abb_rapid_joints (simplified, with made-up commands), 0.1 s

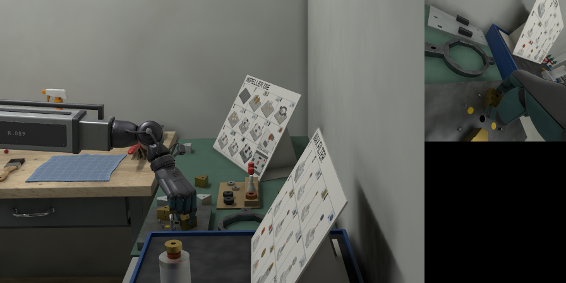R joints 35 84 58 -30 -63 57, 515 -409 946, -2 2 -100, 13 -99 -2, 10, tips 16 30 122, 15 77 123, 7 33 70, -8 29 64, -17 31 57. Torso joints 700. Base. Camera -192 -1687 1573, 51 81 -28, 84 -54 -4
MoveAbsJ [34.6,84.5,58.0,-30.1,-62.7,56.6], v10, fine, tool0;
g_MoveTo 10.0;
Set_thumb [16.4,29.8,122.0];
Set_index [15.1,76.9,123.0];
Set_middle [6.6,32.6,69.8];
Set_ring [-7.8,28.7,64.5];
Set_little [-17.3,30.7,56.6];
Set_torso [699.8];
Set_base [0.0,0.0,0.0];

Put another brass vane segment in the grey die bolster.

MoveAbsJ [34.6,84.4,58.0,-30.2,-62.6,56.7], v10, fine, tool0;
g_MoveTo 12.9;
Set_thumb [16.5,27.5,122.1];
Set_index [15.6,78.7,123.0];
Set_middle [6.6,32.9,69.5];
Set_ring [-8.8,28.7,64.5];
Set_little [-16.2,30.8,56.4];
Set_base [0.1,0.1,0.0];
